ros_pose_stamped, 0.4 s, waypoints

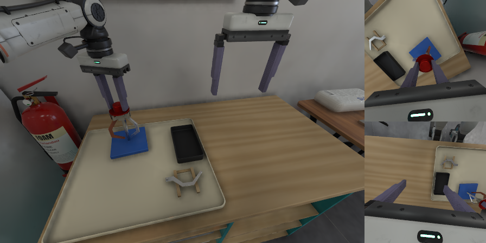R 508 -208 286, 0 0 -100, 0 100 0, 128. L 610 157 192, 0 0 -100, 35 94 0, 43. Base. Camera 155 -10 471, 77 -9 -63, -12 -99 0
right_pose: {position: {x: 0.5078, y: -0.2082, z: 0.2863}, orientation: {x: 0.000, y: 1.000, z: 0.000, w: 0.000}}
right_gripper: {position: 0.1280}
left_pose: {position: {x: 0.6102, y: 0.1575, z: 0.1923}, orientation: {x: 0.178, y: 0.984, z: -0.002, w: 0.000}}
left_gripper: {position: 0.0426}
base: {forward: 0.0000, left: 0.0000, turn_left: 0.000}

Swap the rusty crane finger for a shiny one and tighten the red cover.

right_pose: {position: {x: 0.5077, y: -0.2083, z: 0.2865}, orientation: {x: 0.000, y: 1.000, z: 0.000, w: 0.000}}
left_pose: {position: {x: 0.6101, y: 0.1575, z: 0.1927}, orientation: {x: 0.588, y: 0.809, z: -0.002, w: 0.000}}
base: {forward: 0.0000, left: -0.0001, turn_left: 0.000}
